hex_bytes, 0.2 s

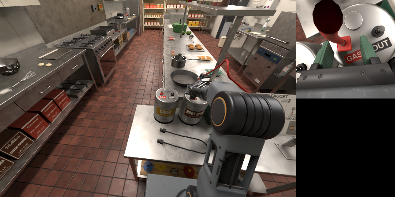R 301 475 580, 27 70 66, 93 0 -38, 58. Base. Camera 1528, 0 67 74, 100 0 0

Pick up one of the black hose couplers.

7FA7E879A7F47C986F61B800800800
